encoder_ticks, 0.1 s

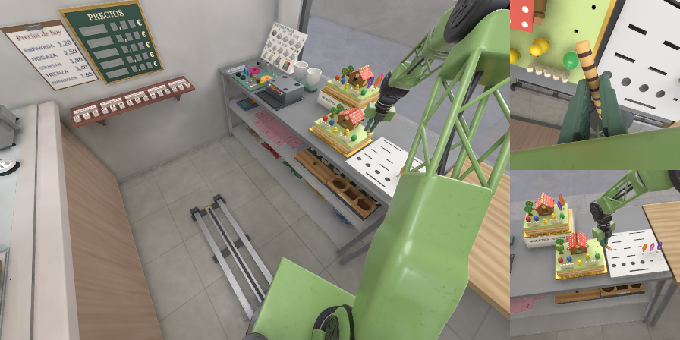R joints -5 45 92 0 43 -4, 923 79 133, 0 0 -100, 15 -99 0, 13. Torso joints 664. Camera 6 230 760, 54 29 -79, 47 -88 0
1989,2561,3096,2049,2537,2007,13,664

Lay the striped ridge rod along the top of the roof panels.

1976,2575,3039,2050,2581,2122,11,664
